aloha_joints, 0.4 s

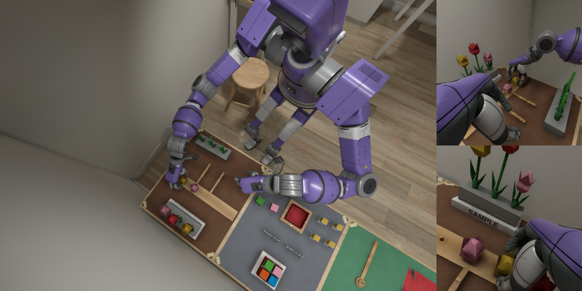R joints 75 18 -46 67 41 -57 21, 652 -61 36, -5 18 -98, 97 25 0, 45, tips 15 17 124, 24 77 125, 6 77 125, -10 40 67. L joints 50 52 -23 123 71 -67 32, 446 124 167, -18 -47 -87, -93 36 0, 18, tips 15 -24 125, 15 -70 126, 7 -44 75, -10 -41 66. Torso joints 424. Base. Camera 601 190 998, -19 -26 -95, -74 67 -4
[0.871, 0.901, -0.400, 2.145, 1.244, -1.167, 0.557, 0.19, 0.015, -0.024, 0.125, 0.015, -0.070, 0.126, 0.007, -0.044, 0.075, -0.010, -0.041, 0.066, 1.301, 0.308, -0.796, 1.173, 0.709, -1.000, 0.363, 0.47, 0.015, 0.017, 0.124, 0.024, 0.077, 0.125, 0.006, 0.077, 0.125, -0.010, 0.040, 0.067, 0.424, 0.000, 0.000, 0.000]

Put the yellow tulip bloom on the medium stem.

[0.870, 0.901, -0.400, 2.145, 1.243, -1.167, 0.557, 0.19, 0.015, -0.023, 0.125, 0.015, -0.070, 0.125, 0.007, -0.043, 0.075, -0.010, -0.041, 0.066, 1.291, 0.304, -0.799, 1.165, 0.701, -0.985, 0.363, 0.33, 0.015, 0.023, 0.124, 0.023, 0.069, 0.125, 0.006, 0.068, 0.125, -0.010, 0.040, 0.067, 0.424, 0.000, 0.000, 0.000]
